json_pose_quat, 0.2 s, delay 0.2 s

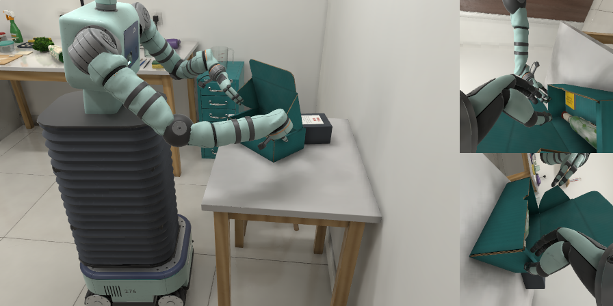R 609 -92 824, 46 37 -81, -25 93 28, 23, tips 12 22 104, 17 56 105, 4 58 105. L 455 36 904, 68 -8 -73, -12 97 -21, 31, tips 14 -13 105, 18 -59 105, 4 -55 105. Base. Camera 445 -1207 1420, -2 86 -51, 100 1 -1
{"right": {"position": [0.609, -0.092, 0.824], "rotation": [0.256, -0.087, 0.947, 0.171], "gripper": 0.023, "thumb": [0.012, 0.022, 0.104], "index": [0.017, 0.056, 0.105], "middle": [0.004, 0.058, 0.105]}, "left": {"position": [0.455, 0.036, 0.904], "rotation": [0.360, -0.095, 0.925, -0.078], "gripper": 0.031, "thumb": [0.014, -0.013, 0.105], "index": [0.018, -0.059, 0.105], "middle": [0.004, -0.055, 0.105]}, "base": [0.000, 0.000, 0.000]}

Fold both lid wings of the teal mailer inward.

{"right": {"gripper": 0.030, "thumb": [0.013, 0.018, 0.105], "index": [0.017, 0.061, 0.105], "middle": [0.003, 0.061, 0.105]}, "left": {"position": [0.441, 0.033, 0.922], "rotation": [0.430, 0.030, 0.901, -0.044], "gripper": 0.030, "thumb": [0.013, -0.018, 0.104], "index": [0.018, -0.060, 0.105], "middle": [0.003, -0.061, 0.105]}}
